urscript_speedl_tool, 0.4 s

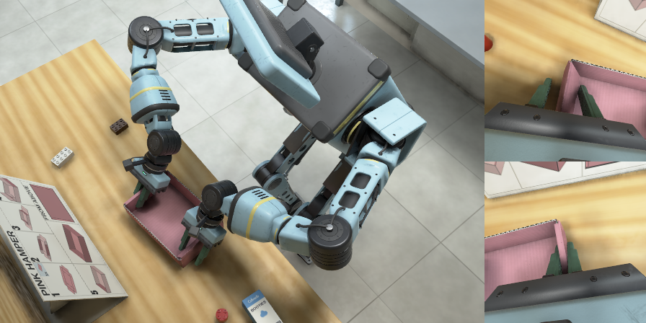R -298 1320 693, -43 79 -45, -71 1 71, 10. L -136 1317 533, -39 82 -41, -73 0 69, 52. Base. Camera 2146, 0 85 53, 100 0 0

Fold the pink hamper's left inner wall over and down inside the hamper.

speedl(in_tool([0.001, 0.001, -0.001, 0.00, 0.00, 0.00]), a=5) # right
rq_move(237) # right
speedl(in_tool([-0.001, -0.008, 0.002, 0.00, 0.00, 0.02]), a=5) # left
rq_move(255) # left
set_base([0.000, 0.000, 0.000])
